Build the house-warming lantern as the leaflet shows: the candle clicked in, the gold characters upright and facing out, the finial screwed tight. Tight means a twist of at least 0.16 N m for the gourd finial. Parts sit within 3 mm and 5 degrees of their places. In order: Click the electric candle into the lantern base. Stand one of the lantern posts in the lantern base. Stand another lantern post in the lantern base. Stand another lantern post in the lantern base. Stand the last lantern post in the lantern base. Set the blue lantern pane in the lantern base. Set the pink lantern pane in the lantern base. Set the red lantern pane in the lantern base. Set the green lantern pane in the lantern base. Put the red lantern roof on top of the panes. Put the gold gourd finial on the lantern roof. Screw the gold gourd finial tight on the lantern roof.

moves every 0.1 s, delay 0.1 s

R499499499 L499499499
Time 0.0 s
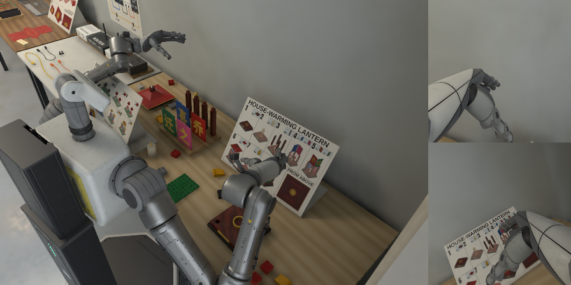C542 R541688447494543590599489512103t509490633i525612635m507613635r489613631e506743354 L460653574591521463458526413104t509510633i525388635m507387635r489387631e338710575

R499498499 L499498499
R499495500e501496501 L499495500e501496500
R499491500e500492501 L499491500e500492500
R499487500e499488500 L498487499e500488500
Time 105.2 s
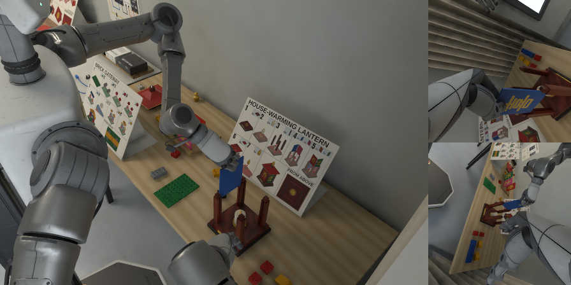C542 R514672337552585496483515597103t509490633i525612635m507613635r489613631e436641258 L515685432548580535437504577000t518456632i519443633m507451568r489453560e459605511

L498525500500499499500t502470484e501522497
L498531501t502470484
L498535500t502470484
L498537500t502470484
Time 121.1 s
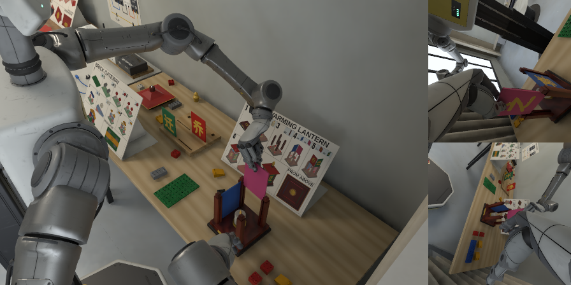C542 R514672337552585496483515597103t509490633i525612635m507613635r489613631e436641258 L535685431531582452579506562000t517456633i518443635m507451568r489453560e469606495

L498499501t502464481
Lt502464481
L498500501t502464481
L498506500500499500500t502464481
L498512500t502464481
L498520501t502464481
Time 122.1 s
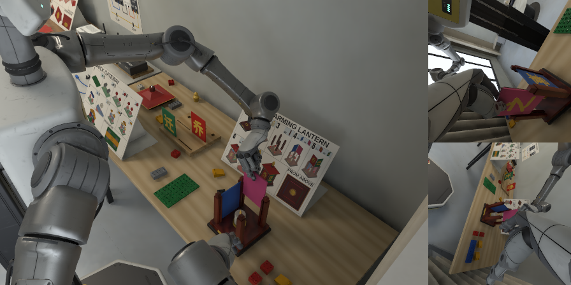C542 R514672337552585496483515597103t509490633i525612635m507613635r489613631e436641258 L535699431531582452578507562000t517456634i518443635m507451568r489453560e470619492

L498533501t502464481
L498526500t501464481e500523485
L498520500t501464481e500517486
L498514500t501464481
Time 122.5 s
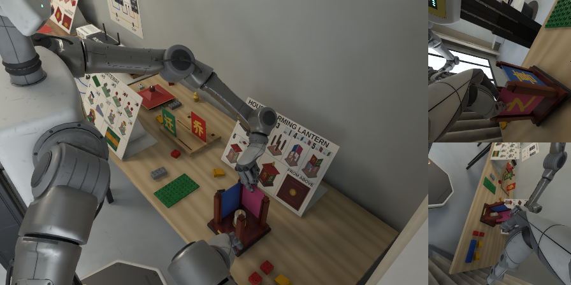C542 R514672337552585496483515597103t509490633i525612635m507613635r489613631e436641258 L535713431531582452578507562000t517456634i518443635m507451568r489453560e469629486

L498510500t501464481
L499505501t501464481
Lt501464481
Lt501464481
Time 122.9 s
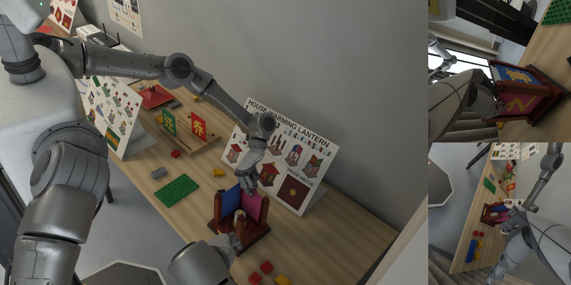C542 R514672337552585496483515597103t509490633i525612635m507613635r489613631e436641258 L535716431531582452578506562000t517456633i518443635m507451568r489453560e469632485

Lt501464481
Lt501472487i506530483
Lt500490497i502511496
Lt500501500i500499500
hold
Li500499500
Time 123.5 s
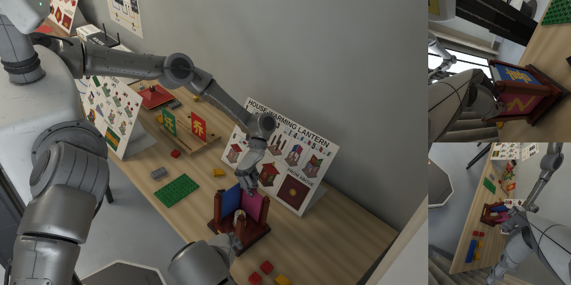C542 R514672337552585496483515597103t509490633i525612635m507613635r489613631e436641258 L535716432531582453578506562000t517458634i518442635m507451568r489453560e469632485

Lt500500499
Lt500502499i500498499
Lt499506500i499494500m500501503r500502503
Lt499507501i498493500m500501505r500503507
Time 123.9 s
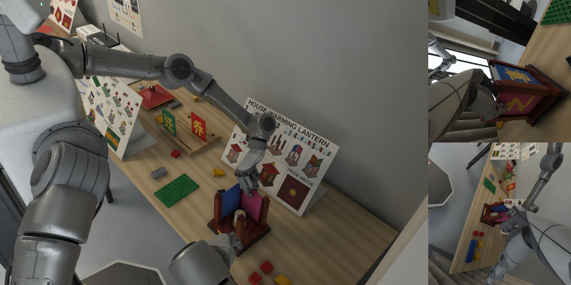C542 R514672337552585496483515597103t509490633i525612635m507613635r489613631e436641258 L535717431531582453578506562000t517459633i518440635m507451568r489453560e469632485

Lt499504501m500501509r500503507
L498497500t499503500i499497500r500502507
L498489500t500503500i500497500m500499504r500501505
L498480501m500500502
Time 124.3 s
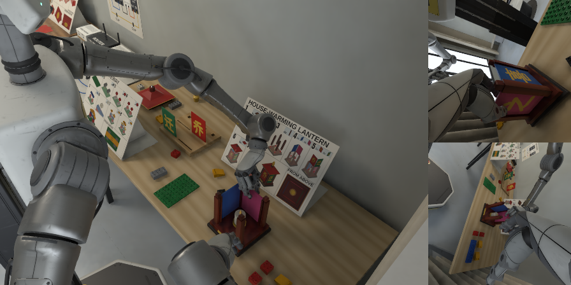C542 R514672337552585496483515597103t509490633i525612635m507613635r489613631e436641258 L535716431531582453578506562006t516465634i517433635m507453576r489456568e469632485

L497471503m500500502
L495465506501500501500t499502500i499498500m500501503
L491463517t499503500i499497500m500500502
L486465528501500501500m500500502
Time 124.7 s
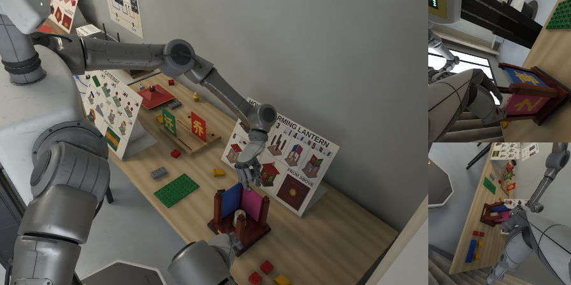C542 R514672337552585496483515597103t509490633i525612635m507613635r489613631e436641258 L534704433531583454578506563010t515468634i516430635m507453579r489457571e469618494

L481469538502499501500
L478475544502499502500e484470531
L476480548502500502500
L476485549502500502500
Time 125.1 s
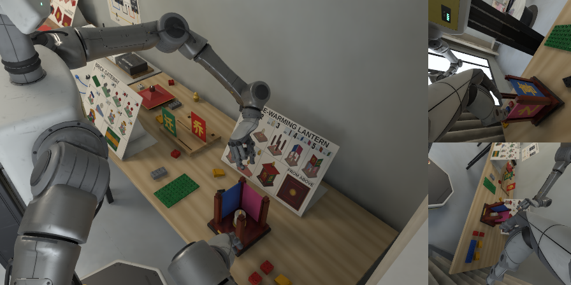C542 R514672337552585496483515597103t509490633i525612635m507613635r489613631e436641258 L526692449531585457577505564013t515470634i516429635m507453580r489457571e461604508

L476489550502500501500
L475491551502500502500
L474493551502500502500e480487521
L474496551503500502500
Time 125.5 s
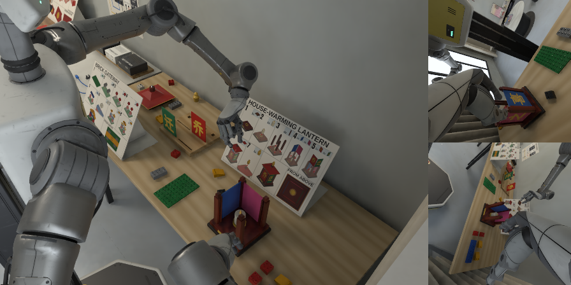C542 R514672337552585496483515597103t509490633i525612635m507613635r489613631e436641258 L517687470530586459576504564013t515470634i516429635m507453580r489457571e451597520

L475498551e479499520
L475499551503500502500e475505522
L475502552503500502500e478504518
L475504552503500502500
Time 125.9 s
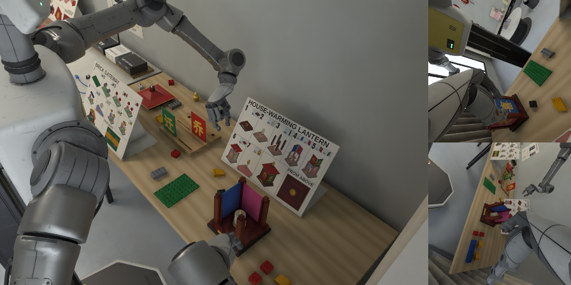C542 R514672337552585496483515597103t509490633i525612635m507613635r489613631e436641258 L507687491529588463576502565013t515470634i516429635m507453580r489457571e441597529

L475506550e481509514
L476507550503499501500e481513514
L476510550503499502500
L476512550503499502500
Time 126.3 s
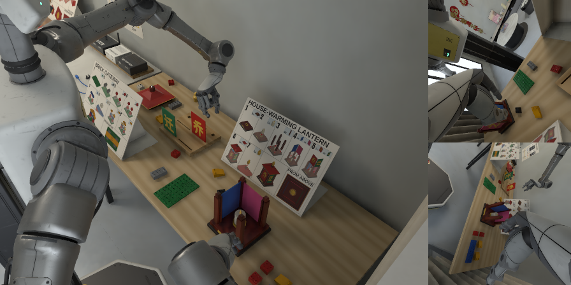C542 R514672337552585496483515597103t509490633i525612635m507613635r489613631e436641258 L498689510528590465576502565013t515470634i516429635m507453580r489457571e434599534

L476517547503500501500
L477520545503500501500e490525506
L480523539503500501500
L483526533503499501500
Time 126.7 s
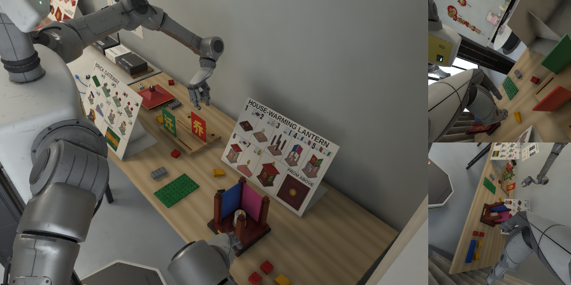C542 R514672337552585496483515597103t509490633i525612635m507613635r489613631e436641258 L488697532526591469575501566013t515470634i516429635m507453580r489457571e428609537

L488526523
L492525515502500501500
L496522508
L498517503
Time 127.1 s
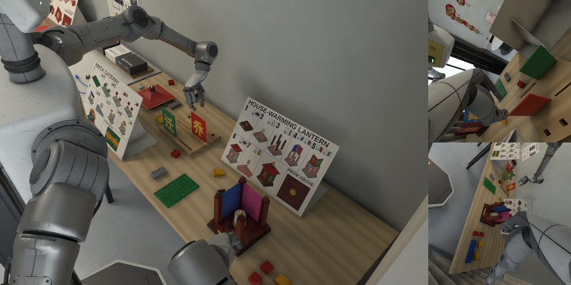C542 R514672338552585496483515597103t509490633i525612635m507613635r489613631e436641258 L483708541525592471575501566013t515470634i516429635m507453580r489457571e429619536

L498509500502500500500
hold
hold
hold
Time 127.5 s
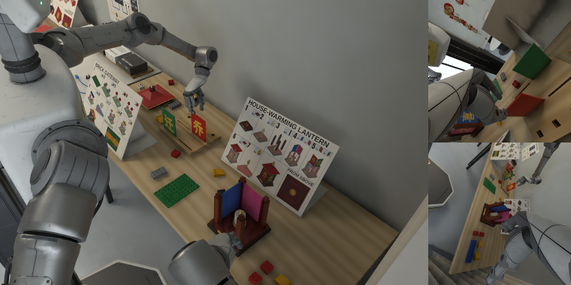C542 R514672337552585496483515597103t509490633i525612635m507613635r489613631e436641258 L483711542525593472575500566013t515470634i516429635m507453580r489457571e429620535

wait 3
L499499499
L500499499
hold
hold
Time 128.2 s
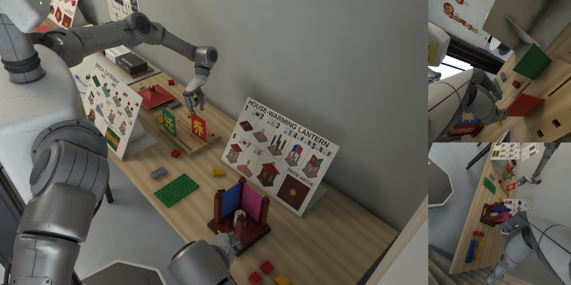C542 R514672337552585496483515597103t509490633i525612635m507613635r489613631e436641258 L483711542525593472575500566013t515470634i516429635m507453580r489457571e429620535

hold
L498511499499500500500
L498522499
L499524499
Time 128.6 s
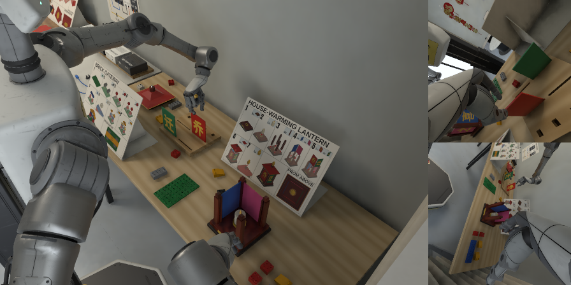C542 R513672337552585496483515597103t509490633i525612635m507613635r489613631e436641258 L483714541524593471575501566013t515470634i516429635m507453580r489457571e430625533

L500517500t500498500i500501500
L499513500t501495500i501504500
L498510500
L498506499t500499500i500502500
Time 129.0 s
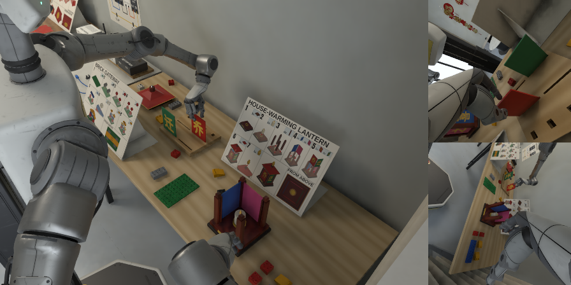C542 R514672337552585496483515597103t509490633i525612635m507613635r489613631e436641258 L483721542524593471575501566011t515469634i516430635m507453580r489457571e432631530

Lt501492498i501508498m500500499r500500499
Lt500501500i499500500m499500500r500500501
Lt500498499i500503499m500500499r500499500
Lt501488496i502512496m500500498r500499498
